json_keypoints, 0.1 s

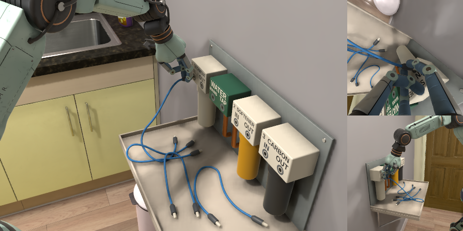R 532 406 1054, 40 4 -92, 91 10 40, 20, tips 0 28 102, 12 4 148, -13 4 148. Camera 270 -487 1564, 20 79 -58, 97 -26 -2
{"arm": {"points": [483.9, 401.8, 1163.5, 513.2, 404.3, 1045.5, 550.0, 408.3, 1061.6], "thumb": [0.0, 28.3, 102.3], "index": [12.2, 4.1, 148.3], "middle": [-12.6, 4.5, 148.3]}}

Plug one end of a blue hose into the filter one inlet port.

{"arm": {"points": [492.2, 402.7, 1163.5, 528.6, 406.0, 1048.5, 551.3, 408.5, 1058.5], "thumb": [0.0, 28.0, 102.7], "index": [-3.6, 1.9, 141.1], "middle": [3.2, 2.1, 141.0]}}
